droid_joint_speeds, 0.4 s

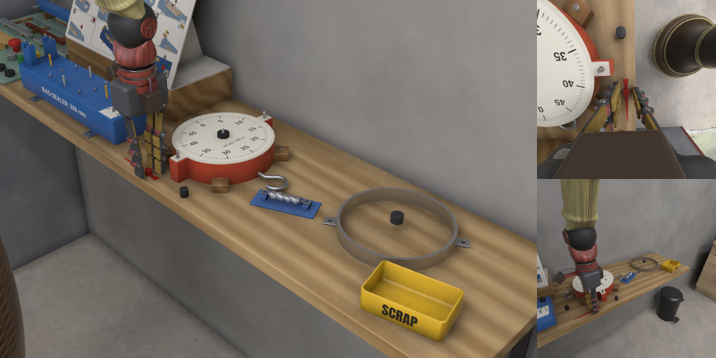R joints 1 25 37 95 0 24 99, 546 -9 24, -1 0 -100, -98 18 1, 24. Torso joints 313. Camera -236 -845 723, 68 48 -55, 58 -82 0

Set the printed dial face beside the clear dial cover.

[0.05, -0.14, -0.14, -0.01, 0.00, 0.29, -0.05, 0.75, 0.000]
